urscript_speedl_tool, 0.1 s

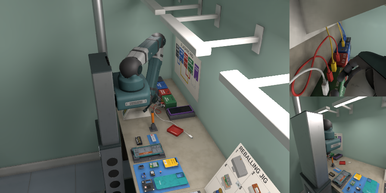R 92 1039 1606, 66 71 25, -24 -12 96, 11, tips 18 29 107, 18 65 108, 7 43 74. Base. Camera 1095, -1 52 85, 100 3 0

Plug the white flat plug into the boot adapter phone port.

speedl(in_tool([0.068, -0.002, 0.038, -0.04, 0.04, -0.01]), a=5)
rq_move(226)
set_thumb([0.000, 0.000, 0.000])
set_index([0.000, 0.000, 0.000])
set_middle([0.000, 0.000, 0.000])
set_base([0.000, 0.000, 0.00])
